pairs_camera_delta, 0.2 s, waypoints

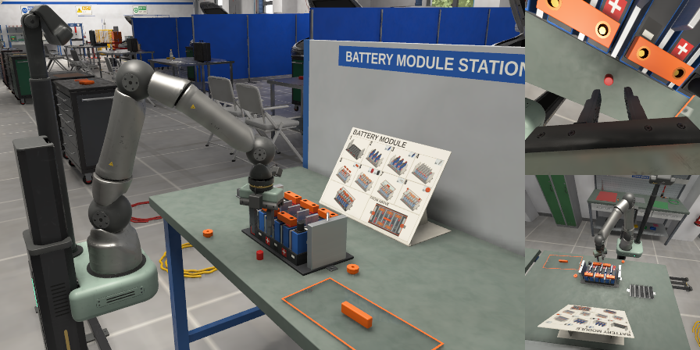R -1 150 1303, 2 95 31, 90 12 -42, 36. Base. Camera 634, -2 -95 -31

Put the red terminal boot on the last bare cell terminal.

position x=-6 y=+26 z=+11 rotation rx=+0.2 ry=+2.4 rz=+0.7 | base forward=+0 left=+0 turn_left=+0.0
